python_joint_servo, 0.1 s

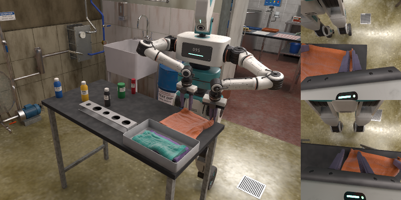R joints 96 7 -111 113 -84 66 -68, 269 22 40, -13 2 -99, 16 99 0, 50. L joints 75 55 -91 120 90 -88 67, 312 219 33, -26 -2 -97, -5 100 0, 9. Torso joints 392. Base. Camera 1604 547 791, -77 -46 -45, -53 85 3
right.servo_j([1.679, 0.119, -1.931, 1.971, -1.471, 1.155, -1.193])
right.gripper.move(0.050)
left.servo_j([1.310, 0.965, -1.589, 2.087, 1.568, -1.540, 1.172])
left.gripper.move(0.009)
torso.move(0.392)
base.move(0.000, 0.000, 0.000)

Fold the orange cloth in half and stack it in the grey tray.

right.servo_j([1.648, 0.113, -1.958, 1.955, -1.503, 1.134, -1.196])
left.gripper.move(0.000)
